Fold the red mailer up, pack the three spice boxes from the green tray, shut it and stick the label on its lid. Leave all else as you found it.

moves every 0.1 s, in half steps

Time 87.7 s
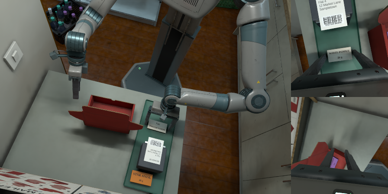C563 R453727357493593463492537593044e460706456 L555762335495597478403500523116e641680345

hold
L500498503499500502495
hold
hold
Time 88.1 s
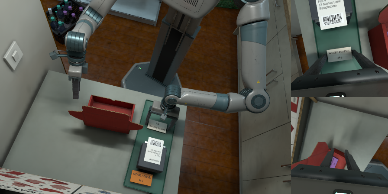C563 R453727357493593463492537593044e460706456 L555762335494597478403500523111e642681345

L502498501500500500495
hold
L502498501500500500495
hold
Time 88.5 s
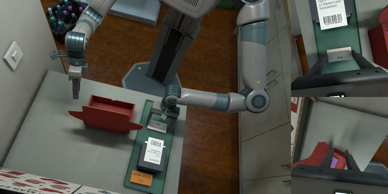C563 R453727357493593463492537593044e460706456 L555762335494597478403500523101e642681345

L499498502500500500496
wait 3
L500498503500500500496
hold
hold
